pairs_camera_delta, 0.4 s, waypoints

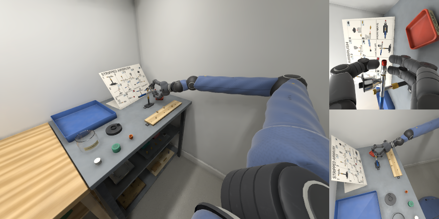R -95 -161 915, -74 -2 68, 27 90 33, 20, tips 0 -22 158, 15 20 160, -15 19 159. Base. Camera 467, 0 -84 -54

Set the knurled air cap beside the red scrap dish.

position x=+2 y=+6 z=-11 rotation rx=-11.5 ry=+7.8 rz=-12.8 grip=+1 thumb thumb_x=+0 thumb_y=+0 thumb_z=+0 index index_x=+0 index_y=+0 index_z=+0 middle middle_x=+0 middle_y=+1 middle_z=+0 | base forward=+0 left=+0 turn_left=+0.0
